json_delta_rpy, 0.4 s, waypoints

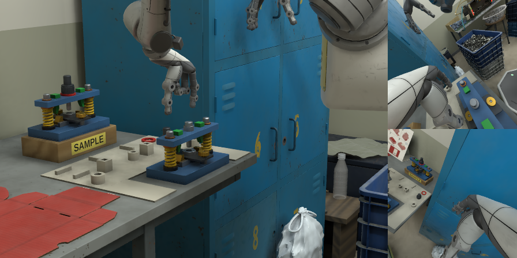R 288 -454 312, -11 12 -99, 94 -31 -14, 104, tips 9 -10 133, 25 112 135, 7 113 135, -11 113 131. L 460 -131 143, -2 1 -100, 36 93 0, 51, tips 11 -5 133, 16 -97 135, 7 -48 80, -11 -44 71. Camera 89 1317 466, 22 -94 -25, -97 -23 -1

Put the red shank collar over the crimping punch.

{"right": {"position": {"x": -0.4, "y": -1.5, "z": -0.4}, "rotation": {"roll": 0.1, "pitch": 0.0, "yaw": 0.0}}, "left": {"position": {"x": 38.6, "y": -52.4, "z": -14.2}, "rotation": {"roll": -0.9, "pitch": 0.5, "yaw": 14.2}, "grip": 0.33, "thumb": {"thumb_x": 2.6, "thumb_y": -11.2, "thumb_z": -9.5}, "index": {"index_x": 0.1, "index_y": 11.7, "index_z": -8.7}, "middle": {"middle_x": 0.0, "middle_y": 0.0, "middle_z": 0.1}, "ring": {"ring_x": 0.0, "ring_y": 0.2, "ring_z": -0.6}}}
